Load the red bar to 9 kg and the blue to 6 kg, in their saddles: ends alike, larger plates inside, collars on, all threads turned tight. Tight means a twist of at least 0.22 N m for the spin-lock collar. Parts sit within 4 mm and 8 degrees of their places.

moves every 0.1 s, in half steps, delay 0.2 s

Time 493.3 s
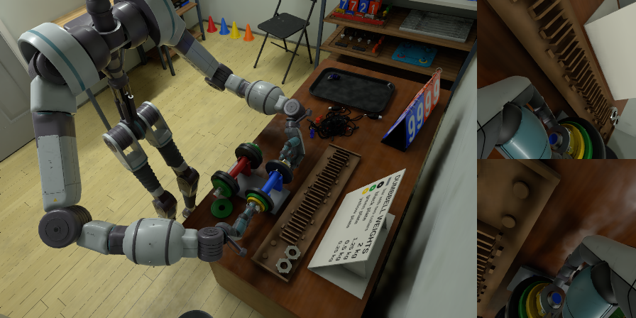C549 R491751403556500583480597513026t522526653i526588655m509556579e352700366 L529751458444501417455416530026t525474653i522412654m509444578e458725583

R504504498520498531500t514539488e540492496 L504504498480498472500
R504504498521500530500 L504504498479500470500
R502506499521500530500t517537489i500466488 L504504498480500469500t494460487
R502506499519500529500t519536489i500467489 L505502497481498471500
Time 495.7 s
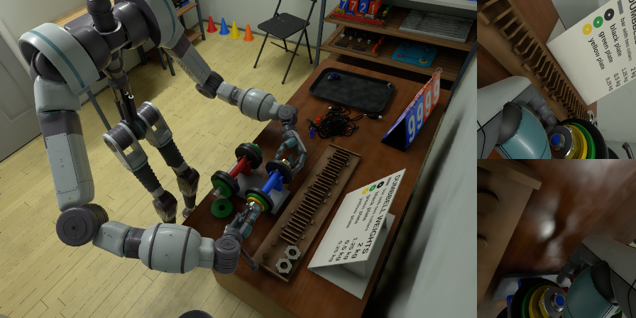C549 R492752403555501583448579534042t522515653i521601655m509554590e366699366 L530752457445501417429447546041t522485653i522401655m509446590e445731578

R495492503t500501500 L496496502
hold
hold
hold
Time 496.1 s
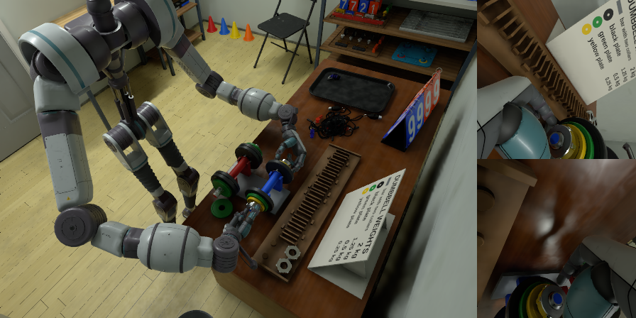C549 R491751403555501583448579534041t522516653i521600655m509555593e365699366 L529751457445501417429447546040t522484653i522401655m509446593e445731579

R493500490 L504502504t500501500i500498500
R485500478t499501500i500498500 L508500512t500502500
R472500462t499505500i500495500 L515500522
R465500452496498497500t500508500i501492500 L518500527
R458500447487494491500t500510500i500495500 L517500525
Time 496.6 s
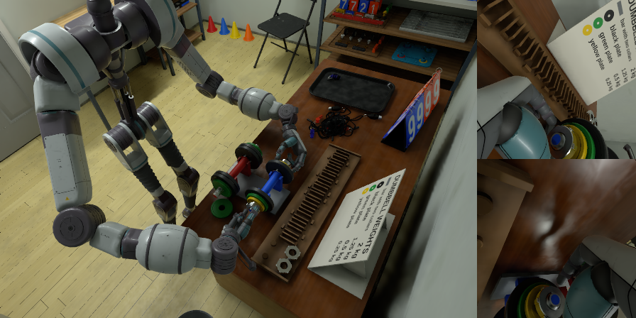C549 R489751401555501583448579534040t522516653i521599655m509555593e364698365 L530751459445501417429447546041t522484653i522400655m509446593e445731579

R455498449480488486500t500503500i500494500 L511498517
R458498460473484482500t500503500i500496500
R464498469471482481500i501495500 L501500502
R468498476471482481500t501514498i502486497m500500497e467470478
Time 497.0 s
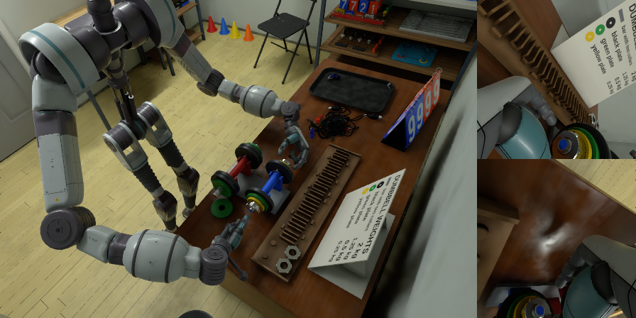C549 R481751391552505585451584525028t521525653i522592655m509555593e357695362 L533751463445501417429447546042t522485653i522399655m509446593e446730581

R469498477471484481500t500501500i500499500m500499500
R468500480471484481500t500499500i499503500m500500501
R466500481471484481500i499507501
R466498481471484481500
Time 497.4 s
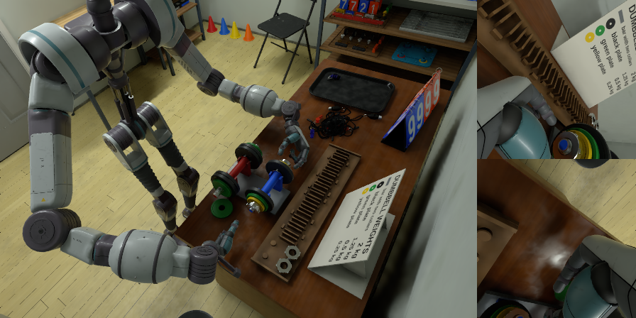C549 R474751385543516589462593501015t522533652i523582654m509554591e350689357 L534751464445501417429447546042t522485653i522399655m509446593e446730581

R465498484471484481500
R464500486471484481500
R462500490471484481500
R462500494471484481500
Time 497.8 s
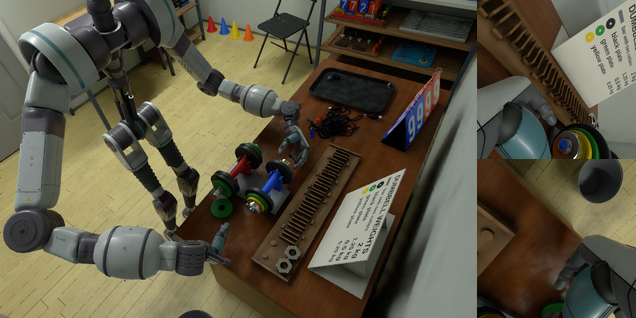C549 R466751381535530589477595477023t521528653i522588655m509555593e341684355 L534751464445501417429447546042t522485653i522399655m509446593e446730581

R462502499471482481500
R462502503472482480500
R461500508472484480500
R464502518471484481500
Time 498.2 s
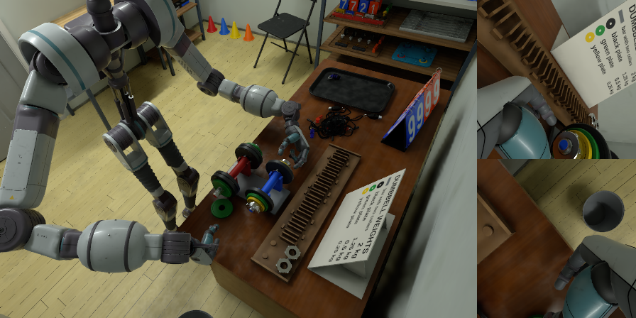C549 R458752380530544585494589455023t521528653i522589655m509555593e330679353 L534751464445501417429447546042t522485653i522399655m509446593e446730581

R468502525471484481500
R474504533472484480500
R478504537472484480500
R485502541472484480500
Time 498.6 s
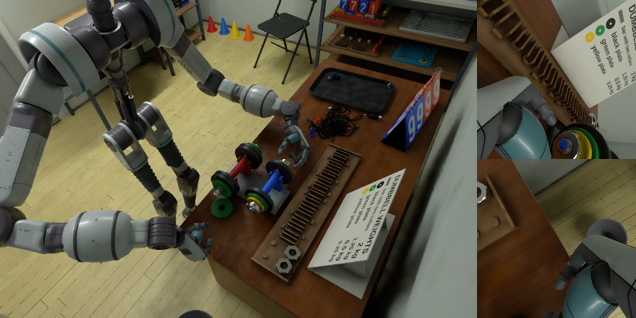C549 R451753382527558577512577438023t521528653i522589655m509555593e319674353 L534751464445501417429447546042t522485653i522399655m509446593e446730581

R489502541471484481500e478492504
R493502544471484481500
R495502545472484480500
R497504544472484480500
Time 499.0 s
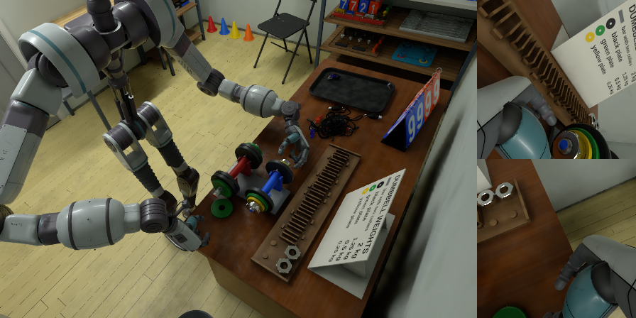C549 R447754391527570566533557425023t521528653i522589655m509555593e312672354 L534751464445501417429447546042t522485653i522399655m509446593e446730581

R499502543471484481500
R502500544471482481500
R502502546472482480500
R503504547472484480500
